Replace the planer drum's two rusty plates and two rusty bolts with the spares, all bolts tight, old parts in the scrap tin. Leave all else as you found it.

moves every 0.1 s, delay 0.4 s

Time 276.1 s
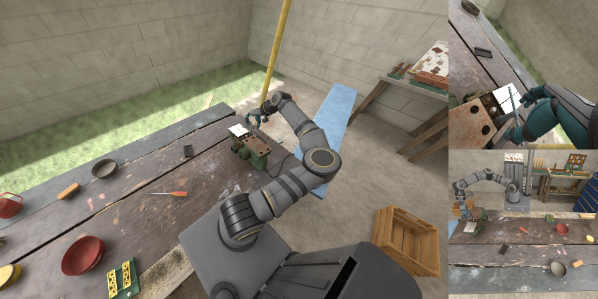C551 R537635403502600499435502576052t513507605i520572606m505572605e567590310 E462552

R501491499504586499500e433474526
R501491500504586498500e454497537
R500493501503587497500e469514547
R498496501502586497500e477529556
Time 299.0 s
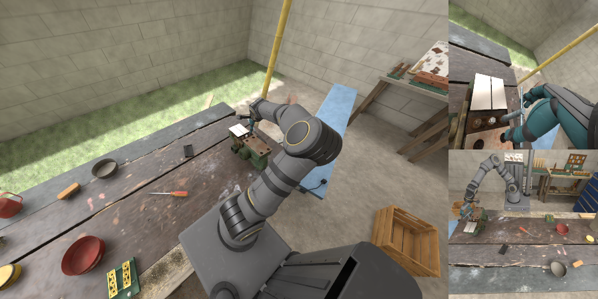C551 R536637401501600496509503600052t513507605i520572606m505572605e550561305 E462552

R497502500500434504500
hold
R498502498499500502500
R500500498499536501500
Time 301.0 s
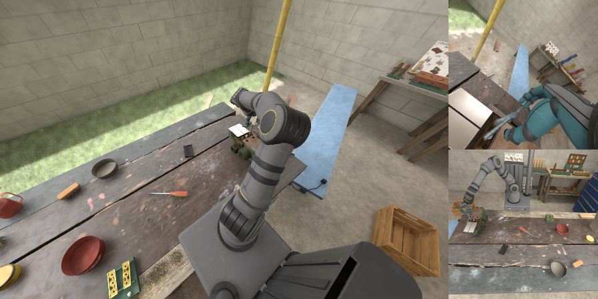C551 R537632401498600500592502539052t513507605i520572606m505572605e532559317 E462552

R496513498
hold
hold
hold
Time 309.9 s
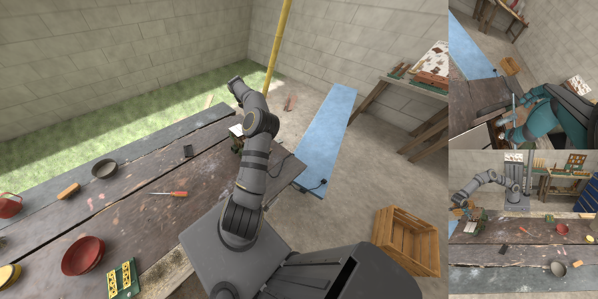C551 R536632401499600501586501448052t513507605i520572606m505572605e526574334 E462552

R501499499500417499500
R500500499499415499500e518460441
R500500499499415499500
R500500499499415500500e529484451
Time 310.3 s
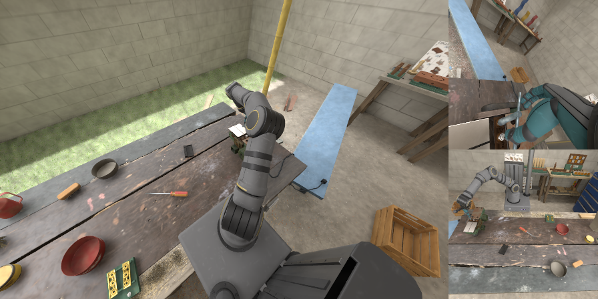C551 R536635401500600501599500484052t513507605i520572606m505572605e528570331 E462552

R500500500500416500500
R500500502501417501500e568527468
R501498504502418501500
R502495505503419501500
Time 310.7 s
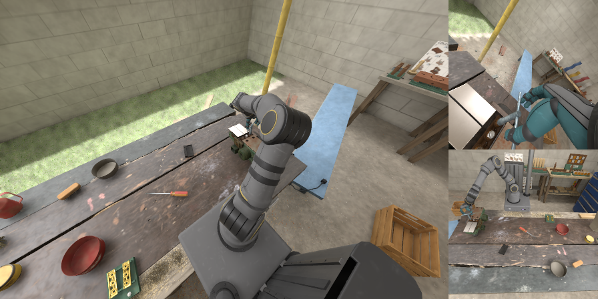C551 R537635401500600499575501566052t513507605i520572606m505572605e534557314 E462552

R504493506503418502500
R503494505503417503500
R502497503501416503500e518584544
R499501501500416503500
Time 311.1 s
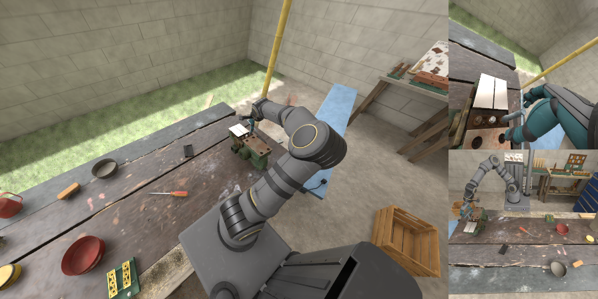C551 R536637401501600496498504600052t513507605i520572606m505572605e549561305 E462552

R498503500500434503500
R497503499
R498502499499499502500
R500499498499536501500
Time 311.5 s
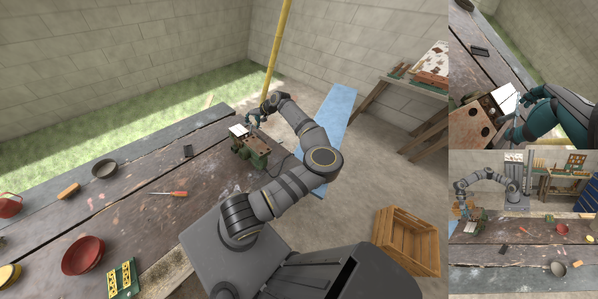C551 R536634403503600500423502564052t513507605i520572606m505572605e567587309 E462552

R501497498499564500500e520464448
R501493497500577501500
R499492497501583501500
R498492496501584502500e454407467
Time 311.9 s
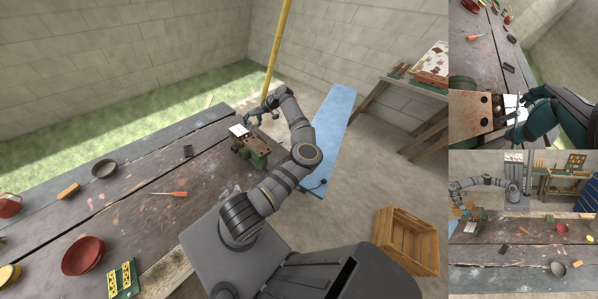C551 R536635403501600501405500531052t513507605i520572606m505572605e563597321 E462552

R498495496501585502500e425405486
R499495496502585501500e410421502
R500494498503585500500e414446515
R501492499504586499500e433474526
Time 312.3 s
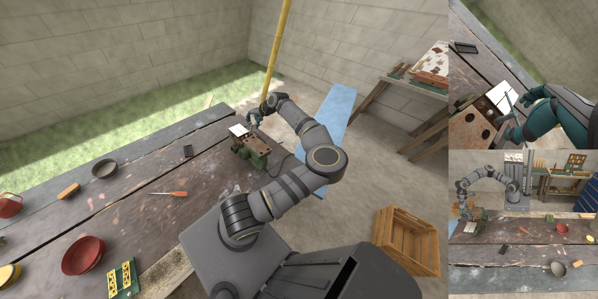C551 R537633403502600499453502588052t513507605i520572606m505572605e566583306 E462552

R501491500504587498500e454497537
R500493501503587498500e469515548
R498495501502587497500e477529556
R497498500500586498500e479541561
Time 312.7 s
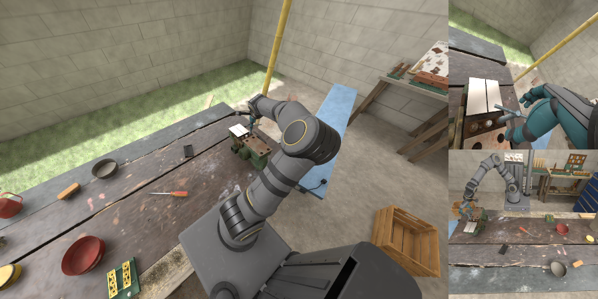C551 R536633401499600496538504593052t513507605i520572606m505572605e544558305 E462552

R495501499499586498500
R495504499498584498500
R494509498498565498500
R495514498498541498500
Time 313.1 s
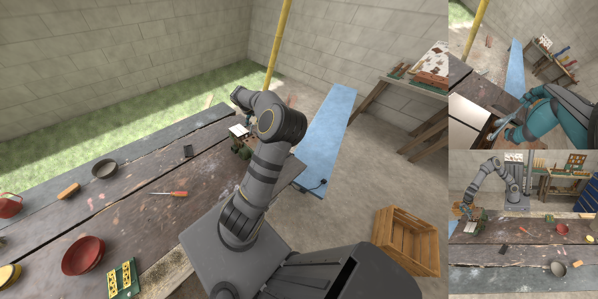C551 R537631401498600501596502528052t513507605i520572606m505572605e532558316 E462552

R496513498
hold
hold
hold
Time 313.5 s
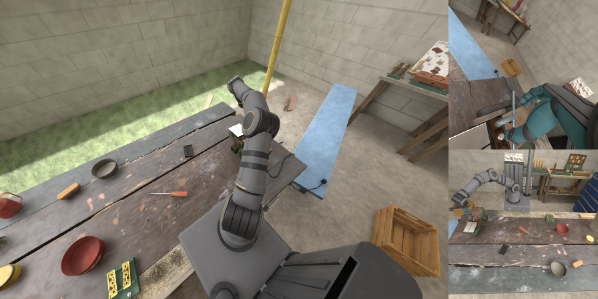C551 R536632401499600501587501450052t513507605i520572606m505572605e526573333 E462552

R500501500
hold
R500500500500499501500
R501500500500480500500e509483488
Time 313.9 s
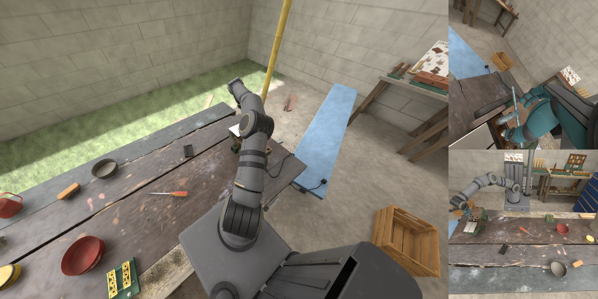C551 R535635401500600500581500441052t513507605i520572606m505572605e524579337 E462552

R501499500500456500500
R502499499500434500500
R502498499500422500500e520447447
R501499499500417500500
R501500499500416499500e520460441
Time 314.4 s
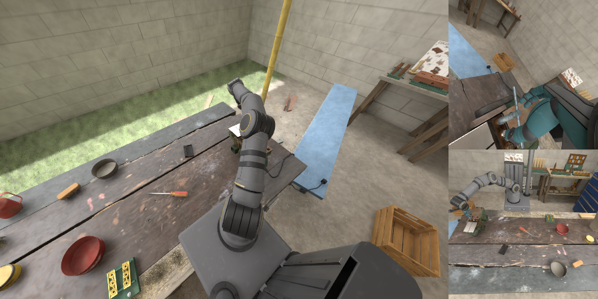C551 R536635401500600500585500448052t513507605i520572606m505572605e524578337 E462552

R500500499500415499500
R500500499500415499500e526481450
R499500500499416500500
R500500501500417500500e563521467
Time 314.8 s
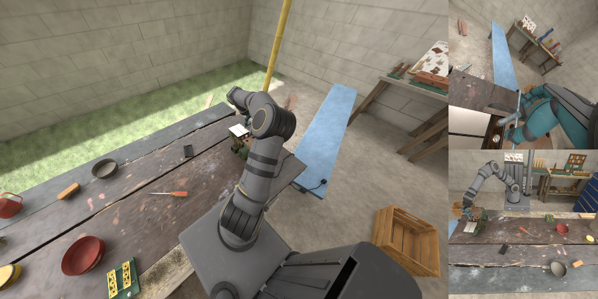C551 R537635402499600500597501523052t513507605i520572606m505572605e530563323 E462552

R501498503501418501500
R503495505503419501500
R504493506503419502500
R503494505503418503500
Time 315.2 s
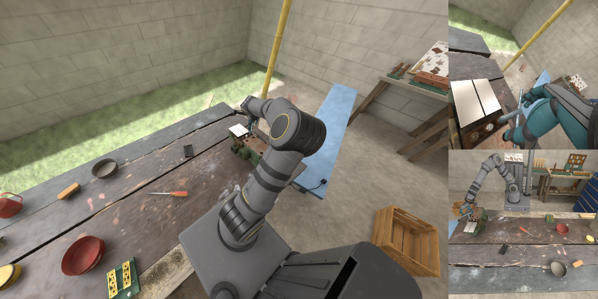C551 R536636401500600497544502590052t513507605i520572606m505572605e538556308 E462552

R502498503501416503500e523586541
R499501502500415503500
R498503500500429503500
R497503499500453503500
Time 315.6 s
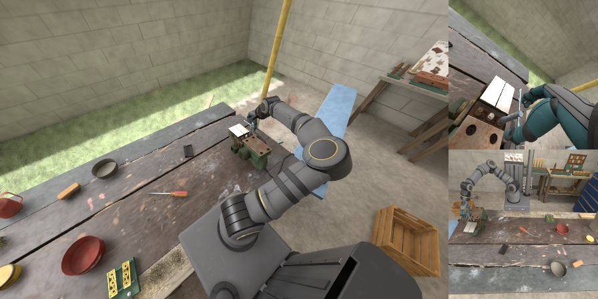C551 R536635402503600498462503592052t513507605i520572606m505572605e561572304 E462552

R498502499500491502500
R500500499499530501500e514490474
R501497498499559500500
R501494498500575501500
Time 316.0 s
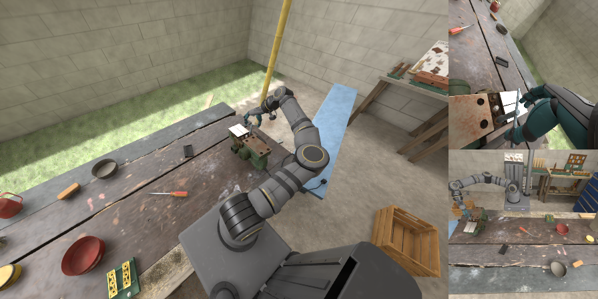C551 R536635403502600501406501535052t513507605i520572606m505572605e565594317 E462552

R500492497501582501500e490426450
R499492496501584502500e460409464
R498494496501584502500e430404482
R498495496501584501500e410416499
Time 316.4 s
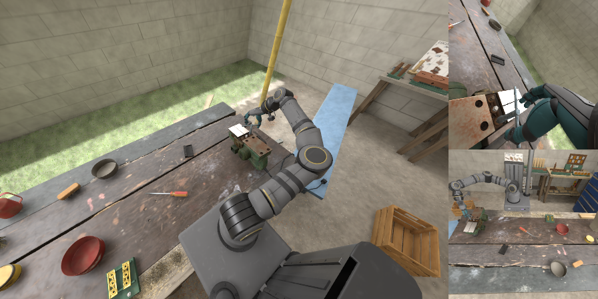C551 R537634403502600500418502558052t513507605i520572606m505572605e566594315 E462552

R499494497502585500500e411440513
R500492498503586499500e428468524
R501491500504587498500e450492535
R500492501503587497500e467511546
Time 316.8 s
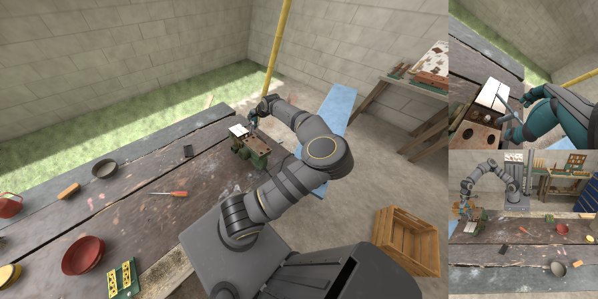C551 R536633402501600497491503600052t513507605i520572606m505572605e559569303 E462552

R499495501502586497500e476526555
R497498500501586497500e479539560
R496501499499586498500
R495503499499586498500
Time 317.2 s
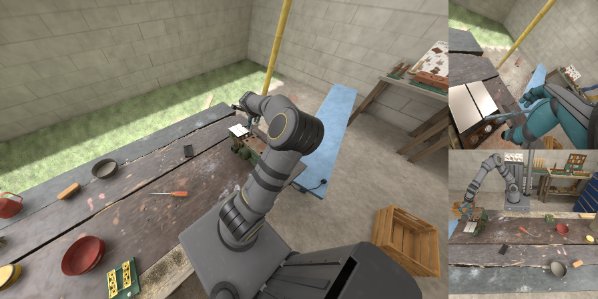C551 R537632401498600498571503570052t513507605i520572606m505572605e537555308 E462552

R494508498498570499500
R495513498498546498500
R496513498498508499500e499512509
R499509499499470499500e510480484
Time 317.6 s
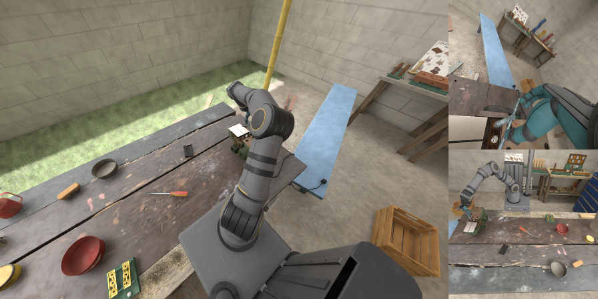C551 R537631401498600502599502488052t513507605i520572606m505572605e530564324 E462552

R501505499500441500500e518457463
R502501499500424500500e519448449
R501500499500417499500
R501499499500415499500e517457441
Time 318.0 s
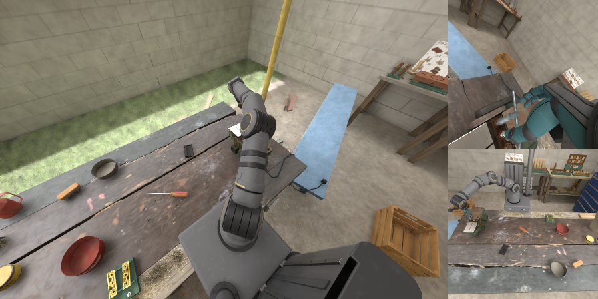C551 R536634401500600500585500447052t513507605i520572606m505572605e525577336 E462552

R500500499500415499500
R500500499499415499500e524478448
R500501500499415500500
R500500501500416500500e559516466
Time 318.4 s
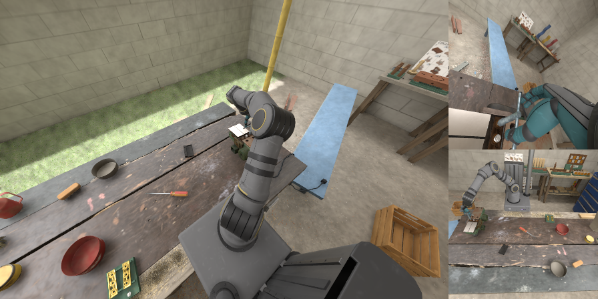C551 R537635402499600501598501519052t513507605i520572606m505572605e530564324 E462552

R501499503502418500500
R502495505503419501500
R503493506504419502500
R503494505503418502500e559598517
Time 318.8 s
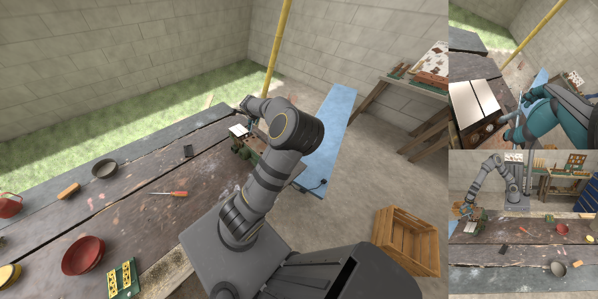C551 R536636401500600497548503588052t513507605i520572606m505572605e537556309 E462552

R502497503502416503500e529588538
R501500502500415503500
R498502500500425503500
R497502499499448503500
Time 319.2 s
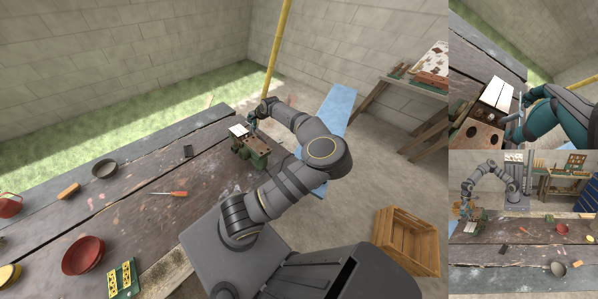C551 R536635402502600498465503594052t513507605i520572606m505572605e560571304 E462552

hold
hold
hold
R499501500
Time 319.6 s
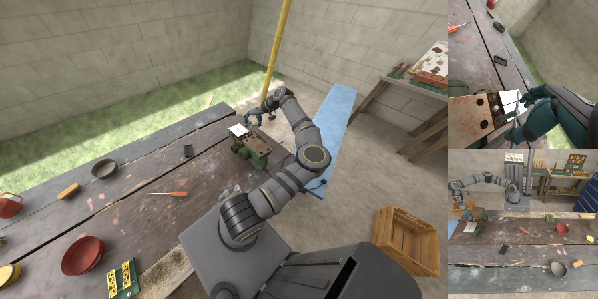C551 R536634403502600501407501538052t513507605i520572606m505572605e565593316 E462552

hold
R499500501500500500500
R499500500
hold
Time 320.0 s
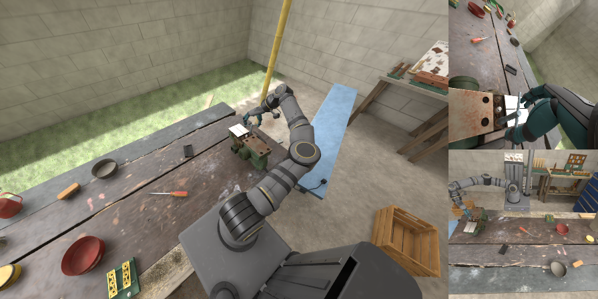C551 R536635403500600500402500522052t513507605i520572606m505572605e562596322 E462552

hold
hold
R501499501500524500500e515496477
R501498500500549500500
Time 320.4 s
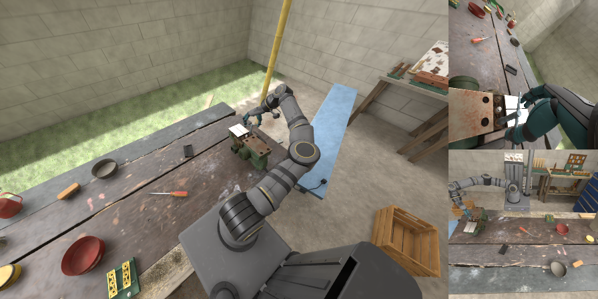C551 R536635403500600500402500522052t513507605i520572606m505572605e561596322 E462552

R502495499500571500500
R501492497501580500500e506439443
R499491497501583501500
R498492496502584501500
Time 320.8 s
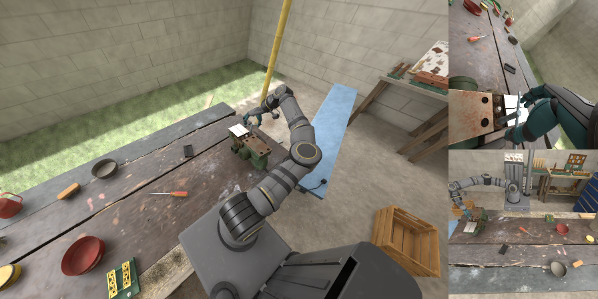C551 R536635403501600500405501531052t513507605i520572606m505572605e562596321 E462552

R497494496502584501500
R498495496502585501500e408424505
R500494498503585500500e418452517
R501492499504586499500e439480528
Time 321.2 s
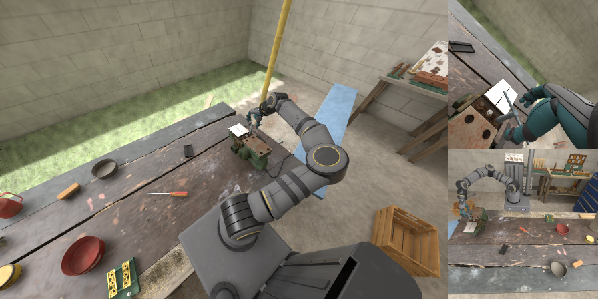C551 R537633403502600498457502590052t513507605i520572606m505572605e566582306 E462552

R501492500504586498500e458501539
R499493500503586497500e471518549
R498495500501586497500e477531558
R496498500500586498500e479543562
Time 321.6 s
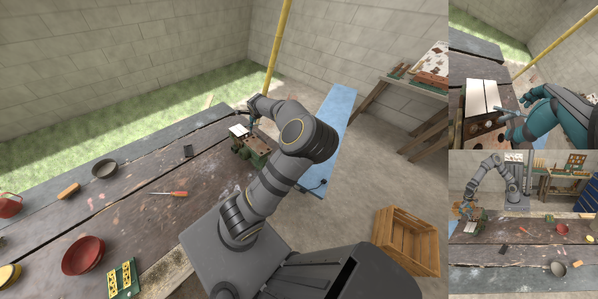C551 R536633401499600497542504591052t513507605i520572606m505572605e543557305 E462552

R495501500499586498500e478553563
R494505499498582498500e477562559
R495510498498561498500
R496515497498533499500
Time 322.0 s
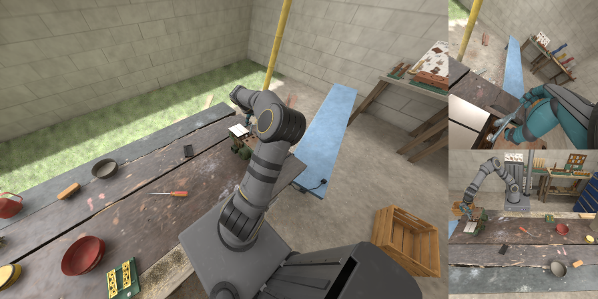C551 R537631401498600501597502524052t513507605i520572606m505572605e532559317 E462552

R497513498499497499500
R499508498499469500500
R501503499499450500500
R501500499499440500500e515458461
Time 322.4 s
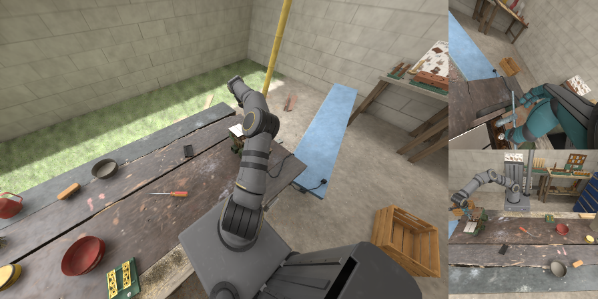C551 R536632401500600501586501448052t513507605i520572606m505572605e526575334 E462552

R501500499500437500500
R501499499500436499500
R501499499500436499500e514468454
R500499499500438499500
